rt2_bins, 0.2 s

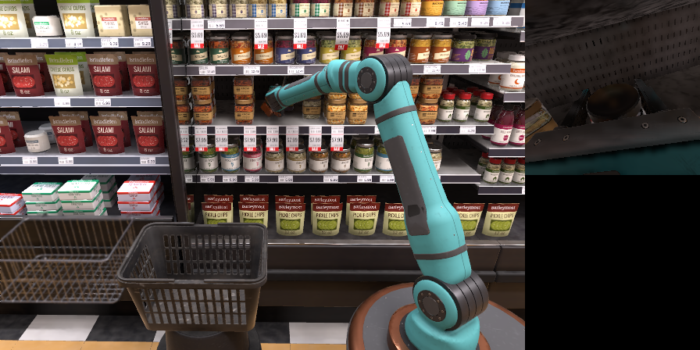R 457 -940 984, -18 -98 1, -98 18 0, 71. Camera 523 729 1328, 2 -90 -43, -100 -2 -1

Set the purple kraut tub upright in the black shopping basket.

0 134 152 127 131 127 136 108
